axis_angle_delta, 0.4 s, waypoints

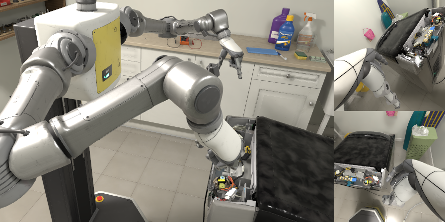R 523 -348 290, -28 54 -79, 89 -16 -43, 38, tips 14 23 134, 26 78 135, 6 77 135, -11 43 71. L 539 328 218, 0 0 -100, -86 51 0, 74, tips 9 10 133, 16 -112 134, 6 -47 81, -11 -44 71. Base. Camera 522 -879 700, -18 84 -51, 97 23 5

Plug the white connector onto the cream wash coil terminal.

right position: 3.6 9.3 -2.7; rotation: 0.31 0.95 -0.10 12.3; gripper: 3.2; thumb: 0.0 0.4 0.0; index: 0.0 -0.2 0.0; middle: 0.0 -0.1 0.0; ring: 0.0 0.1 0.0
left position: 0.0 0.0 -0.1; rotation: -0.98 0.14 -0.13 0.1; gripper: 7.4; thumb: 0.0 0.0 0.0; index: 0.0 0.0 0.1; middle: 0.0 0.0 0.0; ring: 0.0 0.1 0.0
base: 0.0 0.0 0.0
